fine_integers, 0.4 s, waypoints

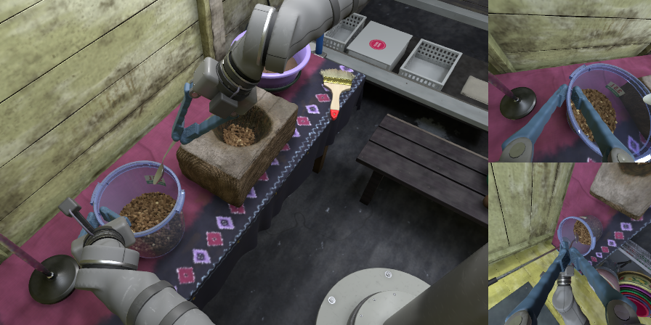R 637 129 338, 52 35 -78, -65 -43 -63, 0. L 763 298 159, 70 -36 -61, -45 -89 0, 9. Camera 306 434 850, 31 -49 -81, -85 -52 -2
63686,12896,33815,-22155,11894,-4174,37,76297,29769,15932,25814,-6076,12602,866

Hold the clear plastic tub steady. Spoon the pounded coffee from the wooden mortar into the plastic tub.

58255,-2753,32905,-20084,14535,-5553,0,76270,29788,15919,25839,-6161,12625,0
